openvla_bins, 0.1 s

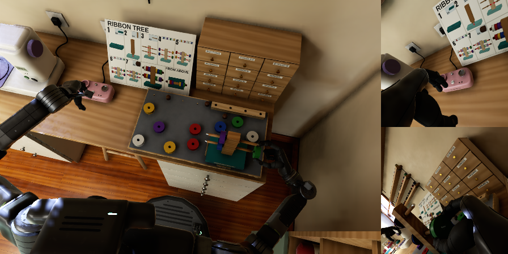R 264 101 966, -98 -20 6, 21 -96 18, 41, tips 15 19 124, 23 76 125, 6 75 125, -10 43 56, -22 41 51. L -429 -110 994, 0 39 92, 15 91 -38, 59, tips 15 -10 124, 24 -84 125, 6 -83 125, -10 -40 66, -21 -39 60. Base. Camera 1059, 0 -39 -92

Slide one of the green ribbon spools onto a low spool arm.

127 128 128 128 128 128 71 128 128 128 128 128 128 128 128 128 128 128 128 128 128 128 128 128 128 128 128 128 156 128 128 128 128 128 128 128 128 128 128 128 128 128 128 128 128 128 128
